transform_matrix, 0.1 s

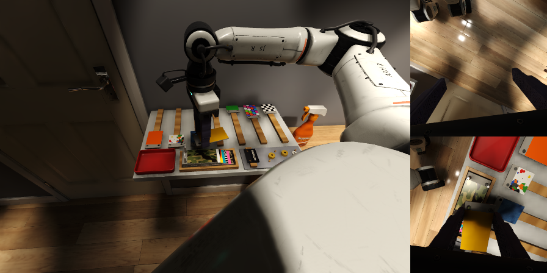R 404 -272 102, 0 0 -100, 92 -39 0, 55. L 405 245 255, 0 0 -100, 0 100 0, 128. Base. Head -40 46. Camera 131 -52 461, 53 -45 -72, -65 -76 0
right matrix: 0.386 0.922 -0.003 0.404 0.922 -0.386 -0.002 -0.272 -0.003 -0.002 -1.000 0.102; gripper: 0.055
left matrix: -1.000 -0.001 0.000 0.405 -0.001 1.000 0.001 0.245 0.000 0.001 -1.000 0.255; gripper: 0.128
base: 0.000 0.000 0.000
head: -0.706 0.801

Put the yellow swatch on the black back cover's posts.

right matrix: 0.561 0.828 0.000 0.403 0.828 -0.561 0.000 -0.242 0.000 0.000 -1.000 0.101; gripper: 0.044
left matrix: -1.000 -0.001 0.000 0.405 -0.001 1.000 0.000 0.245 0.000 0.000 -1.000 0.254
